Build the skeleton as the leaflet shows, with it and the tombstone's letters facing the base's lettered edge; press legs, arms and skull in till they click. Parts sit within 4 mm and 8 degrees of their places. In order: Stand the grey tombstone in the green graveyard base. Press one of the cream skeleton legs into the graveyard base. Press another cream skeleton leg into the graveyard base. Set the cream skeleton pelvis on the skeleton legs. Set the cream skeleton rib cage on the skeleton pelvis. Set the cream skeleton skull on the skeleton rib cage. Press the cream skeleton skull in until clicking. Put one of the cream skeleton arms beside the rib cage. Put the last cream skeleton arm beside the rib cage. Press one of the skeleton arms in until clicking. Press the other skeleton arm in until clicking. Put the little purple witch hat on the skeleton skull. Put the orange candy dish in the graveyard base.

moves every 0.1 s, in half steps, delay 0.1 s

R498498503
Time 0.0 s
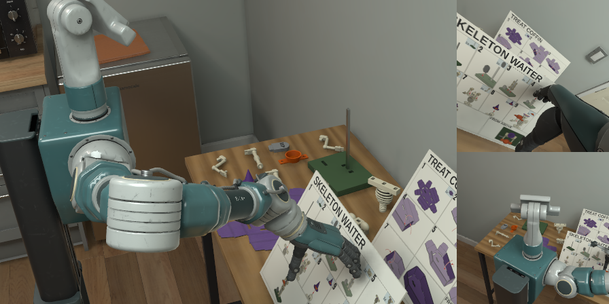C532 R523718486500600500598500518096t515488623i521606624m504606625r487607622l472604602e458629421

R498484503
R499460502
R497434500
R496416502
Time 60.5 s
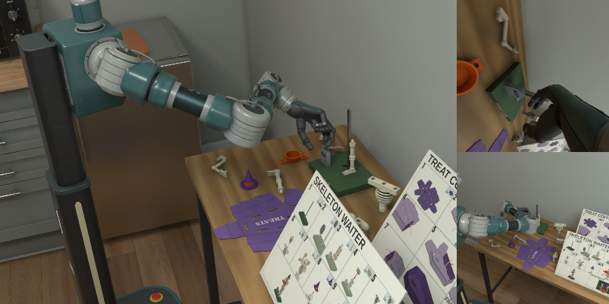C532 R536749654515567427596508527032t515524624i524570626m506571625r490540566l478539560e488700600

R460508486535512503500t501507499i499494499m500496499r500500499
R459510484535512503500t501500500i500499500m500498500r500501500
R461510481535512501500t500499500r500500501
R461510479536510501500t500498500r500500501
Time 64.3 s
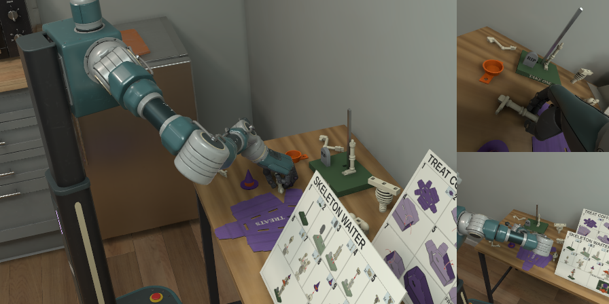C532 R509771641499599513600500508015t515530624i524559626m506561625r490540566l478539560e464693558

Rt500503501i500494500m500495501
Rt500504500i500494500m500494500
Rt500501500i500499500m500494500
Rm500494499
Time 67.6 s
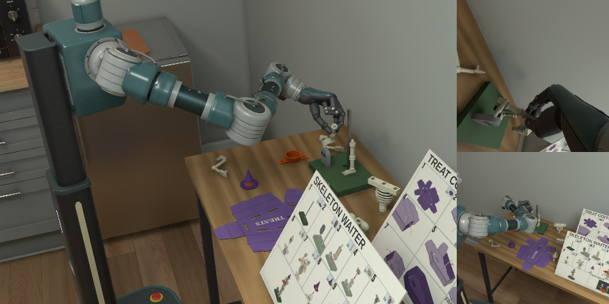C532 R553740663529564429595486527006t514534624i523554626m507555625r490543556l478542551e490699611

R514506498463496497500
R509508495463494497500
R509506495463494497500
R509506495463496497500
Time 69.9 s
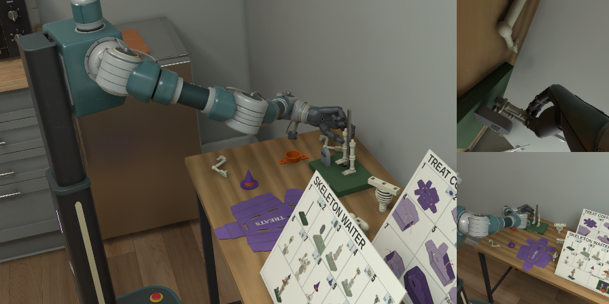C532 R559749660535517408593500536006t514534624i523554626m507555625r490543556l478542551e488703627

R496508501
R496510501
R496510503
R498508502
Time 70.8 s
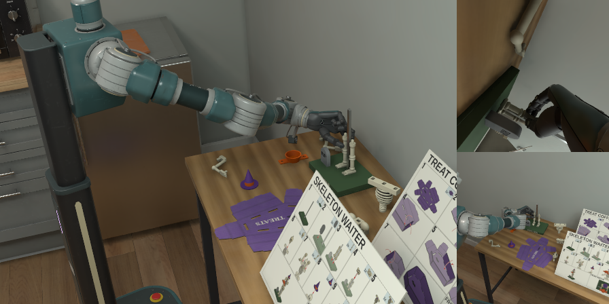C532 R559752660536517408593500536006t514534624i523554626m507555625r490543556l478542551e487705628

hold
R498504500t506538481i496479490m498483491
R498506500t508547471i494474486m498478486
R496512501t509548470
R496520499t509548470m499477487
R496528499r500500499
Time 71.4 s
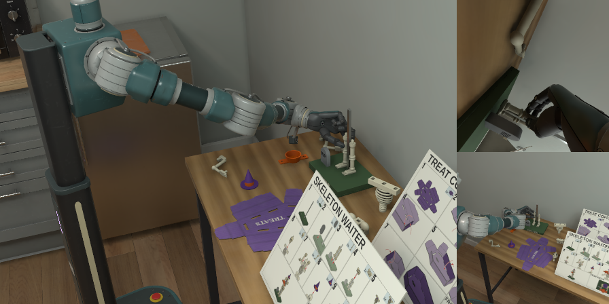C532 R559752660536517408593499536005t513534624i524553626m505555625r490543556l478542551e487706629

R494532499i492474486m499476485
R496532499501500504500
hold
R494522499
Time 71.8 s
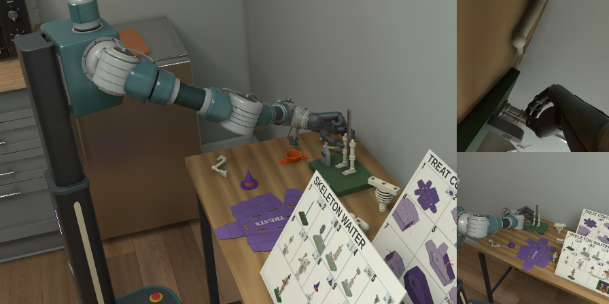C532 R559753660535516408593497535005t512533624i524552625m506554625r490543556l478542551e486706631

R493514497
R496508499
R496504499
R494500499
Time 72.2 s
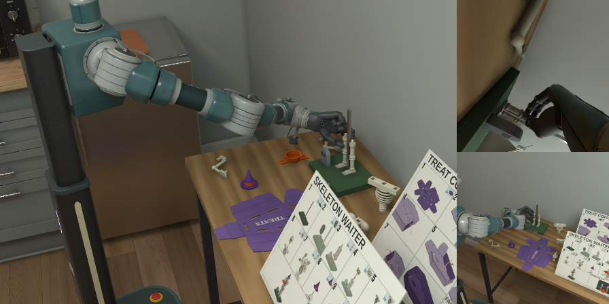C532 R559752660535517408593499536005t513533624i524552626m506554625r490543556l478542551e487706629

R494498499
hold
hold
hold
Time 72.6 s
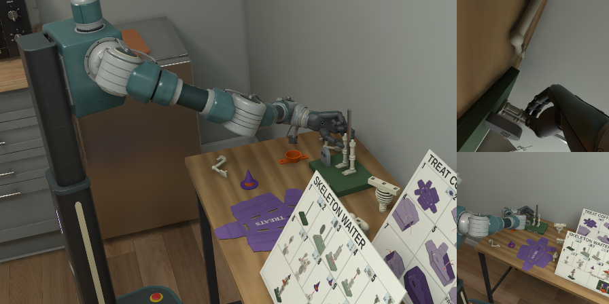C532 R559752660535517408593499536005t514534624i525553626m506554625r490543556l478542551e487706628

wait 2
R496502499
R496504499t505539480i494480490m499482489
Rt501515496i498493498m500494497
Rt500499500i500501500m500501500
Rt501499500
Rt501498499i500502499m500501499
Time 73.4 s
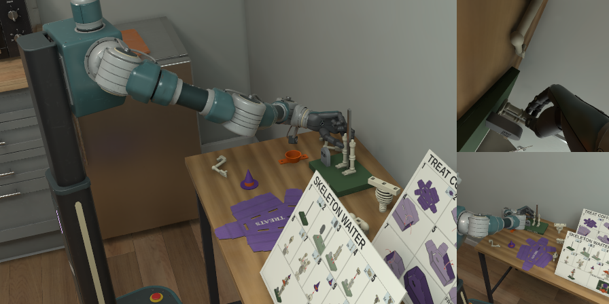C532 R559752660535517408593499536008t514532625i524555626m506556626r490543556l478542551e487706628

Rt501498499i500502499m500502499
Rt501496500i500507500m500506500r500499501l500499501
Rt500493500i501513499m500511500r500497503l500500503
Rt500497500i500513499m500508500r500498506l500499504
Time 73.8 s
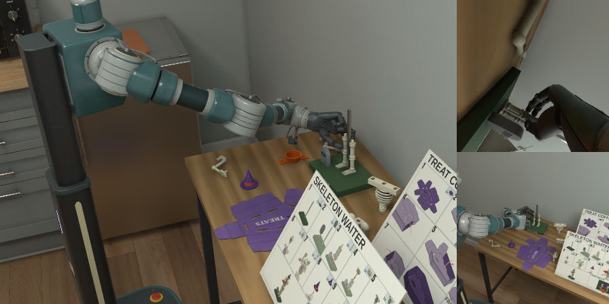C532 R558753660535517408593500536016t515529624i524559626m506560625r490542556l478542551e487706628

Ri499506500r500499504l501497504
R497496505t501502500i499500500r500500503l501498505
R491494521r500500502l500500503
R484490541i500498500r500500502l500500503
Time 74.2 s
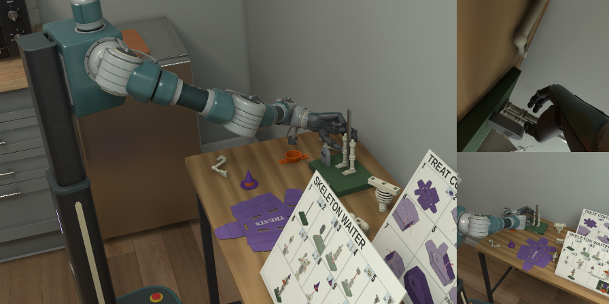C532 R558753660535517408593500536025t515527624i524568625m506566625r490540562l479539557e487706629

R478488547r500500502
R482490541r500500502e495494537
R489494524r500500502
R495496509r500500502
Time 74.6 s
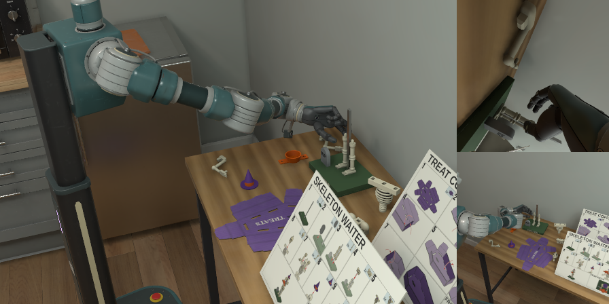C532 R555751669535517408593500536024t515527624i524566625m506566625r490540564l478539559e486705636

hold
hold
Rt500499501i500502501
Rt499491502i500511503m500507502r500499505l501499502
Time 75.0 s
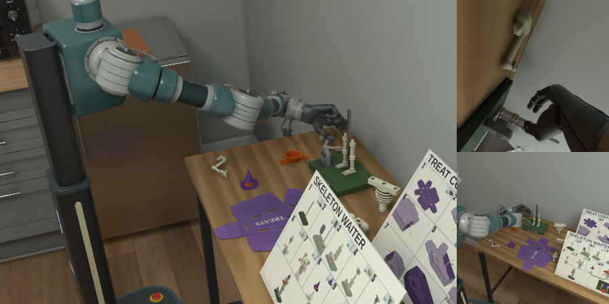C532 R555751670535517408593500536024t515527624i524566625m506566625r490540566l478539559e486705636

Rt499477502i499524502m500520503r499501525l501498515
Rt500467499i498533498m499531501r496526550l499510538
Rt501470497i497527497m498532499r497557550l494542546
Ri498516496m498522497r498559530l492564528
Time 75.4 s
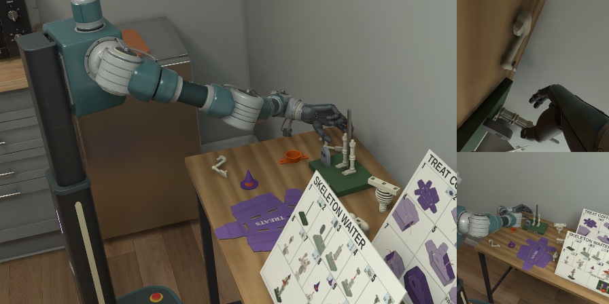C532 R555751670535517408593500536077t515501626i523595627m506591628r488550606l479540587e486705636

Rr501537508
Rt500497499i500502500r501518498l499525495
Rr500510498l500509495
Rl500505497
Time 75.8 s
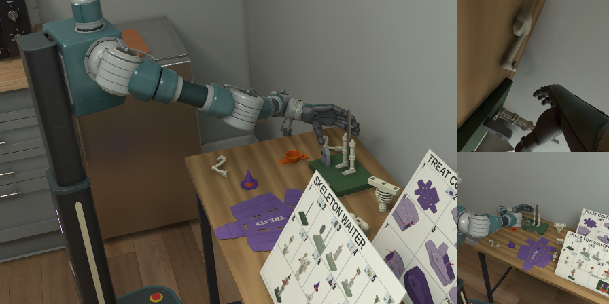C532 R555751670535517408593500536096t515488623i521606624m504607625r488602623l472600605e486705636

R497490494502502500500t500508501i500490501m500495500r500498499l500497502
R499468478508504501500t500514501i500485501m500489500r500490500l500492504
R502442457514506502500t500516501i500486500m500487500r500489500l500490505
R503422439521508505500t500513500i500488500m500487500r500488500l500491503
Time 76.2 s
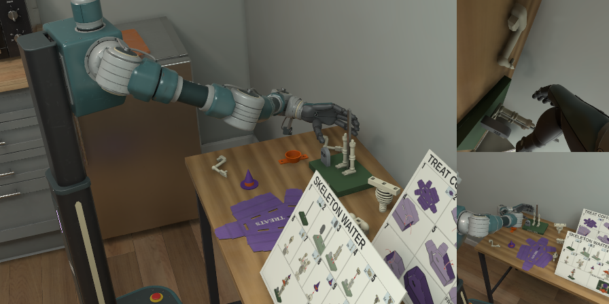C532 R555747667534521408594499534083t515498624i521593625m504599625r488599622l472596607e489702629

R502410431523510505500t500513500i500487500m500488500r500489500l500490502
R502406431525512505500t500514500i500487500m500488500r500489500l500488501
R502410429525512505500t500512500i500489500m500488500r500488500l500488500e513450417
R503418423527510506500t500504500i500495500m500488500r500488500l500496500e504454411
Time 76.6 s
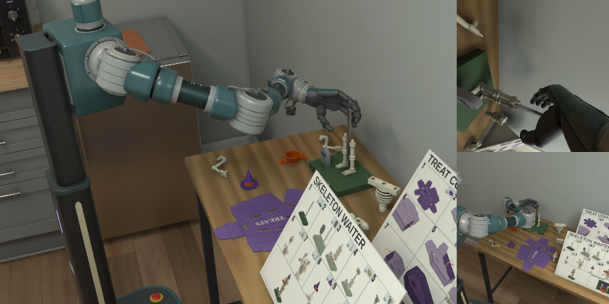C532 R556729652526538411596497527051t515515624i521578625m504584625r488585622l472581610e492692609

R500440417531508508500t500502500i500497500m500495500r500495500l500497500e491468404
R496480416536504509500t500502500m500495500r500495500e478484400
R493522422536500509500t500501500m499500500e468494403
R490562433533494507500t501513498i500492499m500496500l500499500
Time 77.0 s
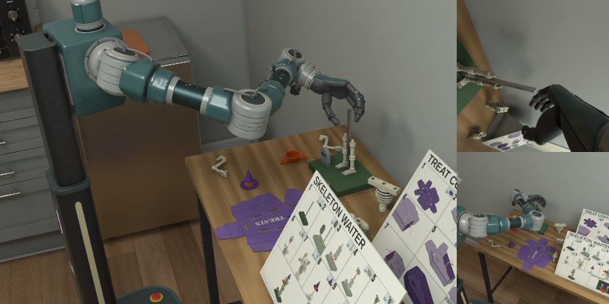C532 R556722635519560422597497522041t515519624i521574625m504575625r488576622l472577609e488688588

R487582439531490506500t500501500i500499500m500500501
R485590437529488506500m500499500
R488584431525484507500t499495501
R489576421519478507500
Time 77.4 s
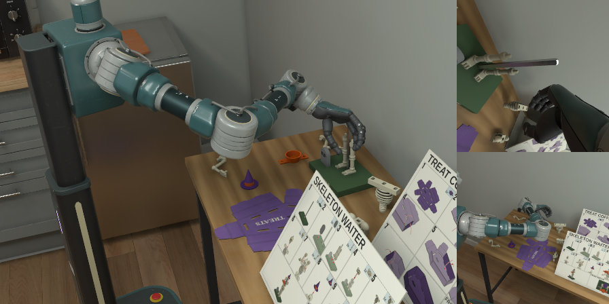C532 R554740621521577439596497529036t515521624i521572625m504573625r488574622l472576609e478688570

R491566410513474508500i500501500
R493556406509470509500
R495546410505472507500
R496538428503478506500
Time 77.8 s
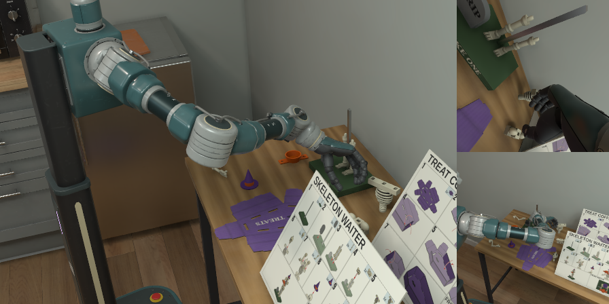C532 R553754602526583451588500547038t515520625i521573625m504573625r488574622l472576609e467680555

R499532450503484504500
R502524471
R504518483500496500500
R503512492
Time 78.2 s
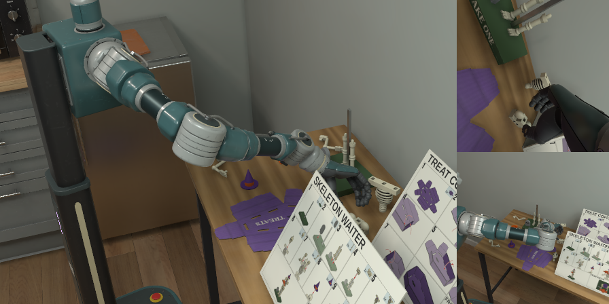C532 R554761593529585455584501555038t515520625i521573625m504573625r488574622l472576609e464678553

R501508496
hold
hold
hold
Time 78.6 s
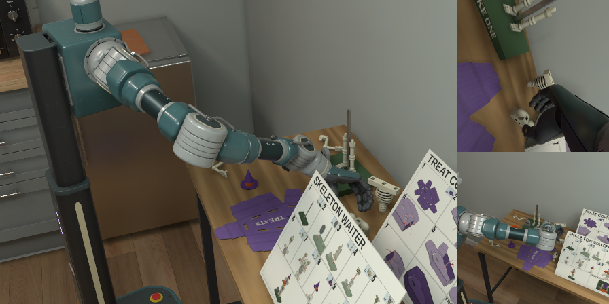C532 R555762592529584455583501555038t515520625i521573625m504573625r488574622l472576609e464679553

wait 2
R497508496
R501518492
R503522492502500498500
R503520492
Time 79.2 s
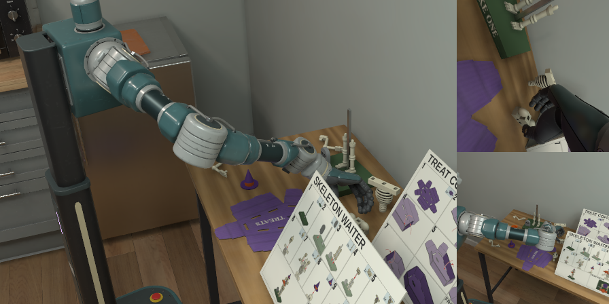C532 R555765590529584455583501555038t515520625i521573625m504573625r488574622l472576609e465680554

R503518492
R503514492
hold
R498500498
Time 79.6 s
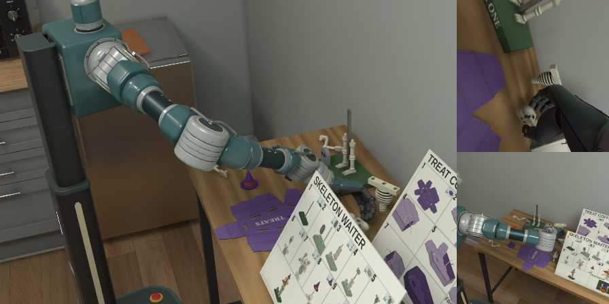C532 R556769589530585456583500555038t515520625i521573625m504573625r488574622l472576609e465682555

hold
Rt500506500i500496500m500495500r500494500l500496500
hold
Rt500506500i500496500m500495500r500494500l500496500
Rt500505500i500496500m500495500r500494500l500495500
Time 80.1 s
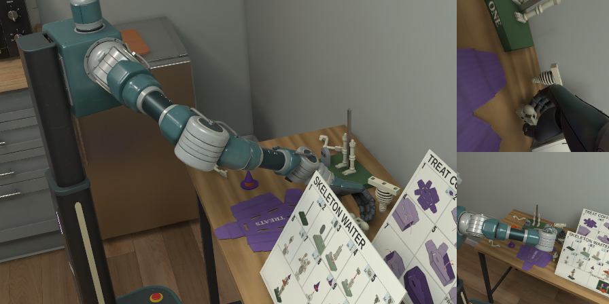C532 R556769588530585456583500555030t515525625i521570625m504569625r488569622l472573609e465682555

Rt500505500i500496500m500495500r500494500l500495500
Rt500505500i500496500m500495500r500494500l500494500
Rt500505500i500496500m500495500r500494500l501494500
Rt500499500i500496500m501500500r500494500l501494500
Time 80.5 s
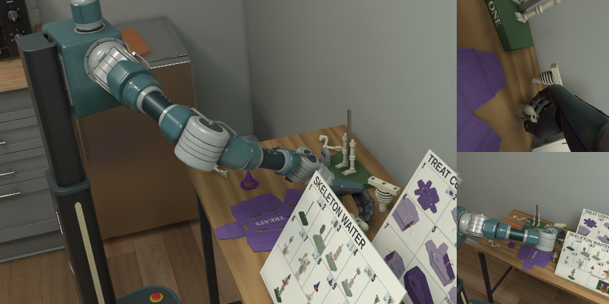C532 R556769588530585456583500555020t515530625i521565625m504564625r488562622l472567610e465682555

Ri500498500r500494500l500494500
Rt501512497i500496499m500497499r500499500l500497500
Rt502524492i499492497m500493498
Rt503531488i499487496m500491497
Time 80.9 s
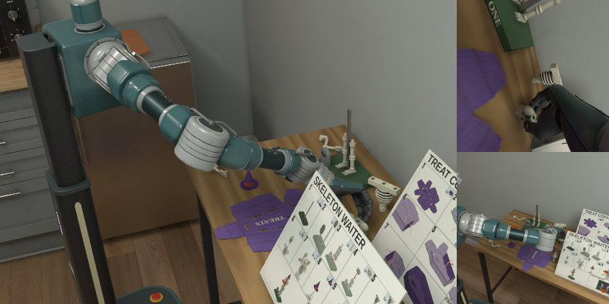C532 R556769588530585456583500555018t515531625i521564625m504564626r488557622l472560610e465682555

Rt503528489i499485495
Rm500489496
Rt502525490i500483494
hold
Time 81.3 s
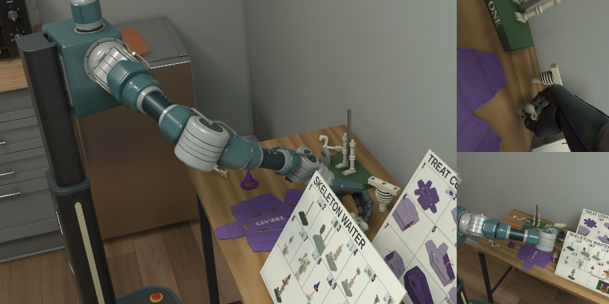C532 R556769588530585456583500555016t516534624i521565626m504564626r488558622l473560610e465682555

hold
R499474506
R498448516498502500500
R502440546492510499500
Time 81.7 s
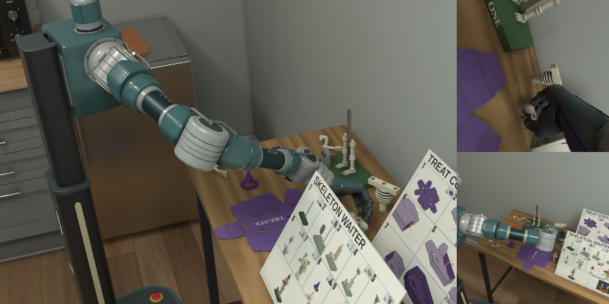C532 R556766589530584455583500555016t516533624i522565625m503564626r488558622l473560610e465680554

R505446578488516498500e533516532
R506450598488516498500
R506446598488516498500
R503438591492512497500
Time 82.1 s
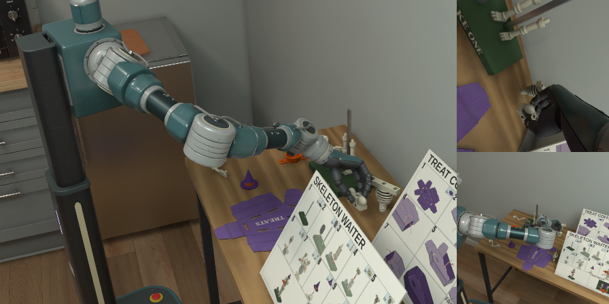C532 R558754605526580446589503546016t516533624i522565625m503564626r488558622l473560610e473685563

R499428581496508499500
R496422575498506498500
R496420573
R498420573502500500500
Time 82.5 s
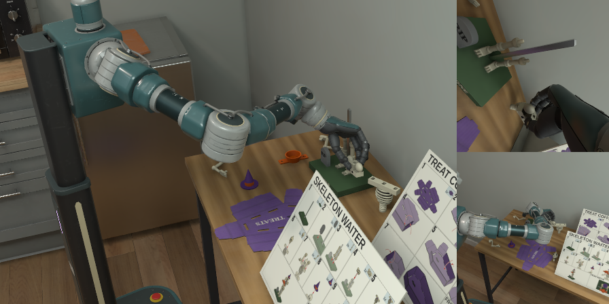C532 R558739622523578442591503541016t516533624i522565625m503564626r488558622l473560610e480686572

R500420575504500499500t501525490m501489495
R500420575506498499500
R500422575508496499500e529484544
R500424571510496501500e526480543
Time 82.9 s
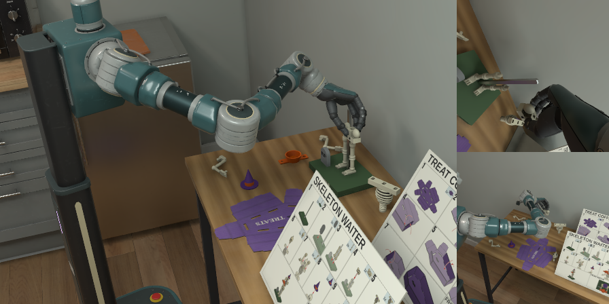C532 R559722638524580445591501542016t516533624i522564625m504564626r488558622l473560610e486685582

R502428568510496501500
R500446559508496501500
R500470546506496499500
R500494526504496499500
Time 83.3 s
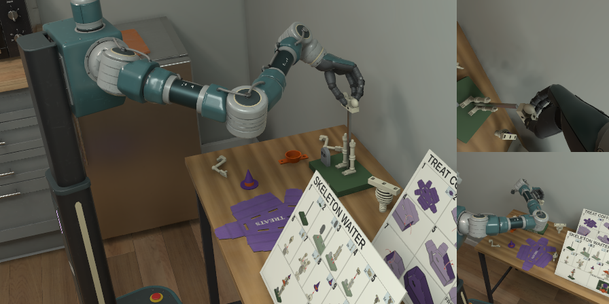C532 R559709652525584451590499545016t516533624i522564625m504564626r488558622l473560610e491682591

R497512510
R496516503
R496512503
hold
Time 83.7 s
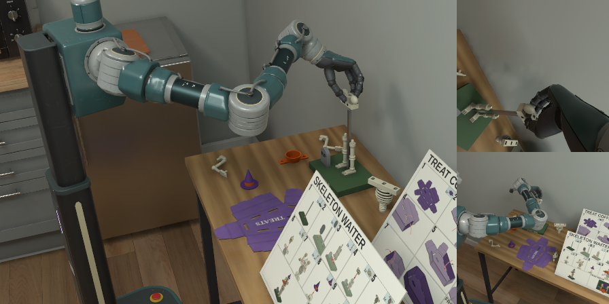C532 R560711654526584453589499546016t516533624i522564625m504564626r488558622l473560610e491683591

hold
hold
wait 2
R498502500500504498500
R498508500500508498500
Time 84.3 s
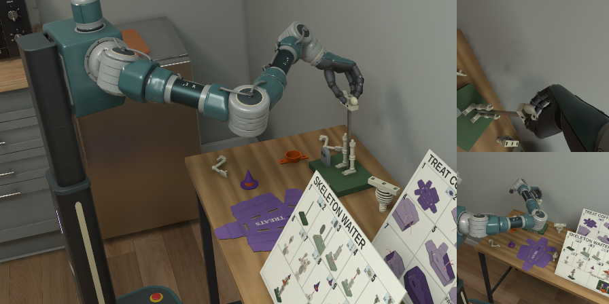C532 R560712654526584452589498545016t516533624i522564625m504564626r488558622l473560610e491683591

R496510501500506498500
R496510501
R496512501
R496518501
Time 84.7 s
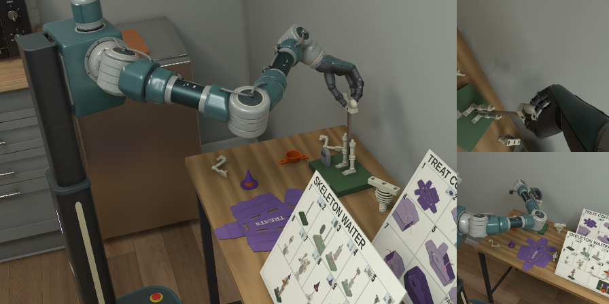C532 R560715654525584452591497542016t516533624i522564625m504564626r488558622l473560610e491685592

R498530500
R498544500
R496554501t500525490i498484494m501488494
R496556501
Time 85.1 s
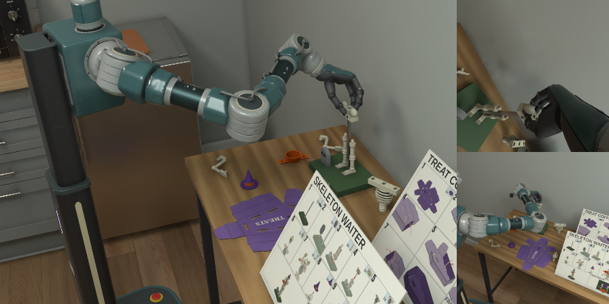C532 R559724654525584452591498542016t515533624i522564625m504564626r488558622l473560610e490688592

R498556500e496516503
R498552500
R496540501
R496528501
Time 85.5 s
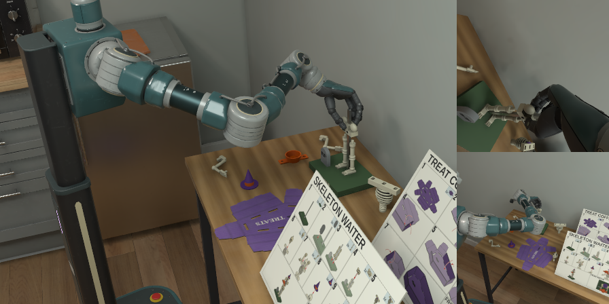C532 R559734654525584452591497542016t515533624i520564625m505564625r488558622l473560610e489692592

R498522500
R498518500
R498512500
R498508500
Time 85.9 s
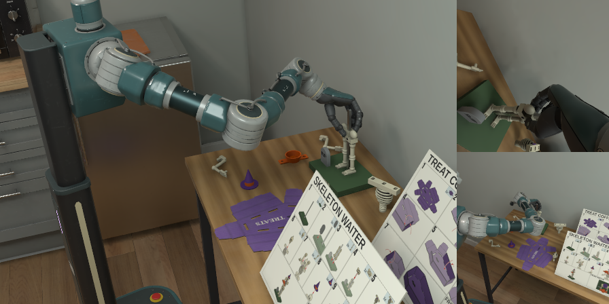C532 R560739654525584452591498542016t515533624i520564625m505564625r488558622l473560610e488693592

R498504500
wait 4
Rt501513496i500492498m500494498
Rt501500500i500499500m500499500
Rt500499500i500501500m500501500r500501500l500501500
Rt500499500i500502500m500502500r500502500l500502500
Rt500499500i500502500m500502500r500503500l500503500
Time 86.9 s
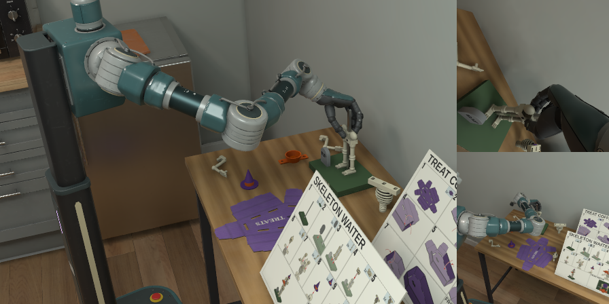C532 R560739654525584452591497542020t515530624i520565625m504565625r488559622l473561610e488694592

Rt500498500i500503500m500503500r500504500l500504500
R496498501t500491500i500507500m500507500r500511500l500510500
Rt500492500i500506500m500505500r500511500l500510500
Ri500502500
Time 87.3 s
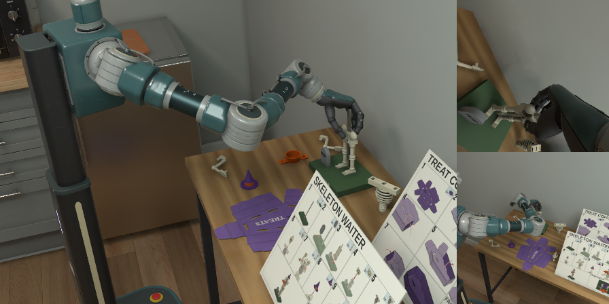C532 R560739654525584452591498542030t515525625i520571625m504570625r488567622l472568610e488694592

hold
R493488507
R488470518
R486456526
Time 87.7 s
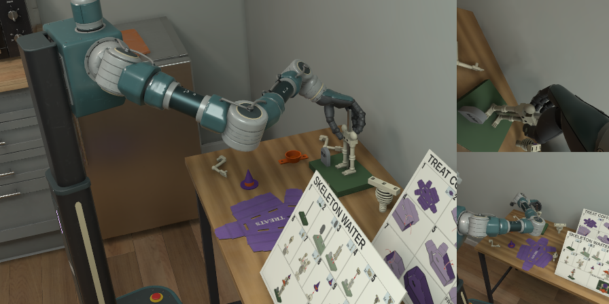C532 R559738655525584452591497542035t514522624i520571625m504572625r488572622l472573610e488693593

R486456526
R488468518t501500500
hold
hold
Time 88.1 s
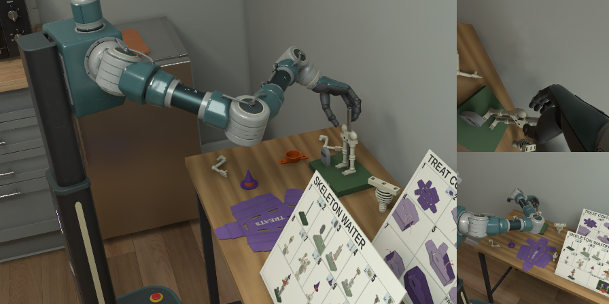C532 R557730659525584452591497542035t515522624i520571625m504572625r488572622l472573610e490692595

hold
Ri501502501
Rt499492501i501510502m500505501r500495498l500499499
Rt499480502i502521502m500517502r501477485l503486495
Rt500471500i502529499m501527501r502468464l506471481
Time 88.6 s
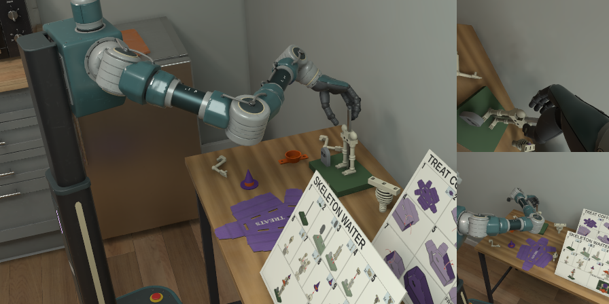C532 R557731659525584452591497542043t515518625i521577627m504574626r488569621l473572609e490692595

Rt501474497i502523497m502528499r502474455l506469463
Ri501514497m502519498r501486461l503480460
Rr501498481l501493470
R496496501r500503492l500500488
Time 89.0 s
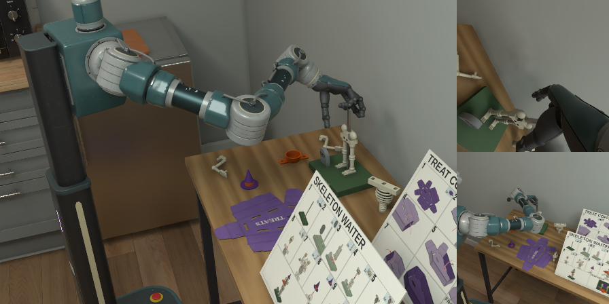C532 R557730659525584452591498542096t515489623i523604625m506605626r490539573l479538569e490692595

Rt500499500r500501496l501500498
Rr500501497l500500498
R498496498502502500500
R503490490506510499500i500499500l500501497
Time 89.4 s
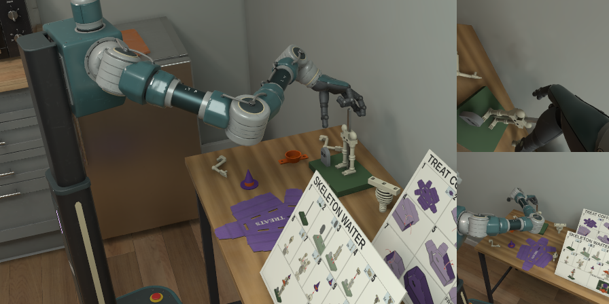C532 R557730659525584452591497542096t515488623i523606624m506606626r490540567l479539562e490692595

R509482477510518501500
R513476466514528502500
R516472457516532502500e500486488
R516478453518534499500e500488486
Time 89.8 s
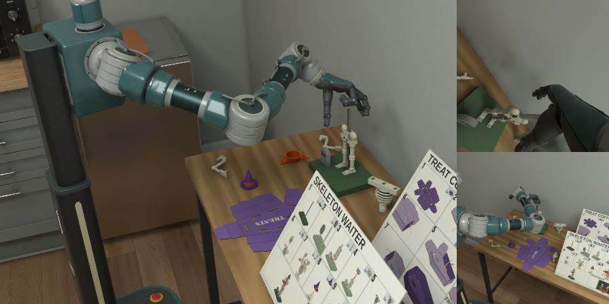C532 R559727654517588456596495527096t515488623i523605624m506606626r490540567l479540560e490690593

R515486451518536499500e498494488
R515498449516536500500e497500490
R517508449516534500500
R515518445516534500500
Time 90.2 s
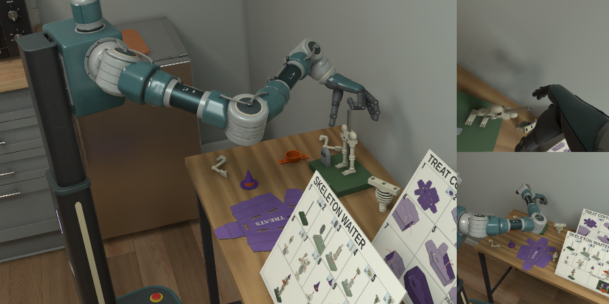C532 R563725643506593465600493501096t515488623i523605624m506606626r490540567l479540560e489689590

R514524443516536498500
R514530443516536498500
R516532443516536498500
R516528443516536496500
